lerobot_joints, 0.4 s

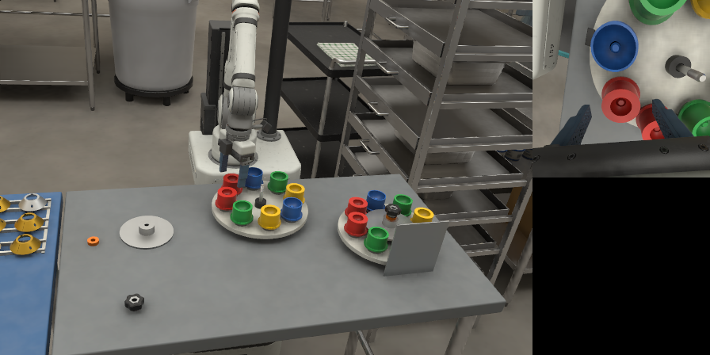R joints 8 -7 144 -5 40 61, 330 -53 92, 3 -6 -100, 91 41 0, 82. Torso joints 470. Base. Camera 1642 -316 912, -82 23 -52, 21 97 10
{"j1.pos": 8.3, "j2.pos": -7.0, "j3.pos": 144.5, "j4.pos": -5.3, "j5.pos": 40.5, "j6.pos": 61.5, "grip.pos": 74, "t1.pos": 470.2, "forward.pos": 0.0, "left.pos": 0.0, "turn_left.pos": 0.0}

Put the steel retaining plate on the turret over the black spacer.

{"j1.pos": 19.5, "j2.pos": -2.9, "j3.pos": 136.3, "j4.pos": -2.4, "j5.pos": 44.0, "j6.pos": 35.9, "grip.pos": 74, "t1.pos": 470.1, "forward.pos": 0.1, "left.pos": 0.0, "turn_left.pos": 0.0}
